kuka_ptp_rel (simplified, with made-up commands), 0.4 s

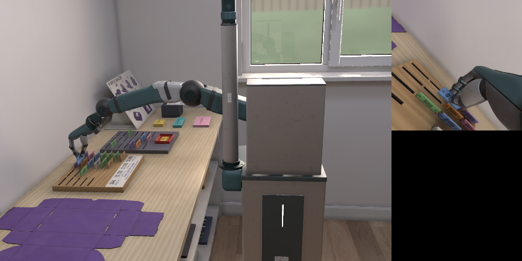R joints -86 64 42 31 -7, 111 803 95, 8 10 -99, -2 100 9, 0, tips 14 39 124, 24 54 126, 6 53 126. Torso joints 532. Base. Camera -1407 87 698, 94 14 -31, 14 -99 -4

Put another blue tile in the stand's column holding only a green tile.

SET_base({forward -32.3, left 0.0, turn_left 0.00})
